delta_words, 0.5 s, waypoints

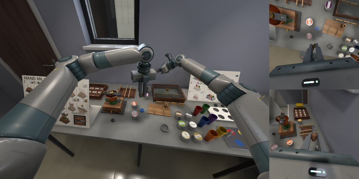R 130 369 701, -72 57 39, 48 0 88, 27. L 46 380 430, -1 100 0, 97 1 24, 13. Base. Camera 639, 0 62 79, 100 0 0

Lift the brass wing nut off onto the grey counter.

R right 0 close 27 L right 55 down 177 near 37 tipnear 1 cw 7 close 13 B500500500
